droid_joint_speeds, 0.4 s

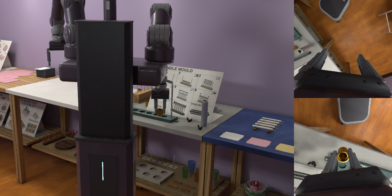R joints -6 53 32 107 2 -11 -2, 327 -159 75, -1 -1 -100, -10 99 -1, 34. L joints 40 15 18 120 0 28 -15, 299 390 315, -1 -1 -100, -42 91 0, 94. Torso joints 873. Base. Camera -1507 -412 649, 95 17 -26, 18 -98 1

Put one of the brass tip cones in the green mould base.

[-0.11, 0.33, -0.37, -0.64, 0.02, 0.68, 0.09, 0.75, 0.01, 0.00, 0.00, 0.00, 0.00, 0.00, -0.01, 0.00, 0.000, 0.000, 0.000, 0.000]
